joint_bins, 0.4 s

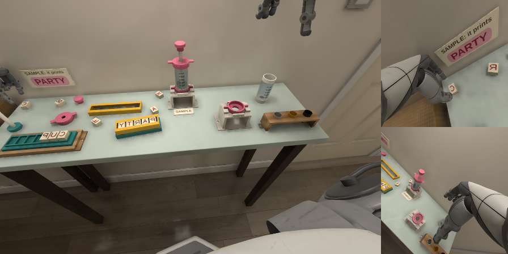R joints 20 121 12 110 -67 74 -150, 438 -352 337, 0 0 -100, 100 0 0, 104, tips 9 -10 133, 25 112 135, 7 113 135, -11 113 131. L joints 88 61 -94 67 98 -41 15, 834 412 59, 0 -1 -100, -98 17 0, 26, tips 14 -21 134, 17 -80 136, 7 -47 80, -11 -44 71. Torso joints 611. Base. Camera 128 -28 448, 62 -24 -75, -35 -94 0

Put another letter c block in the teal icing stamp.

128 128 128 128 128 128 128 255 128 128 128 128 128 128 128 128 128 128 128 128 119 126 127 129 121 137 130 63 128 128 128 128 128 128 128 128 128 128 128 128 128 128 128 128
